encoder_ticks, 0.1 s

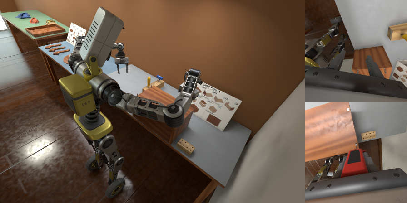R joints 129 74 -116 98 -78 99 19, 403 -412 1141, 2 0 -100, 6 -100 0, 42. L joints 99 60 -101 101 -67 80 103, 417 233 1041, -14 -32 -94, 91 -42 0, 60. Torso joints 485. Base. Camera -301 -732 1780, 58 48 -66, 70 -71 9
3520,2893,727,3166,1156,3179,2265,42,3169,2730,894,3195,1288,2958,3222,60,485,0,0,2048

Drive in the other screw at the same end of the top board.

3520,2893,727,3168,1156,3180,2267,32,3169,2730,894,3196,1288,2957,3222,60,485,0,0,2048
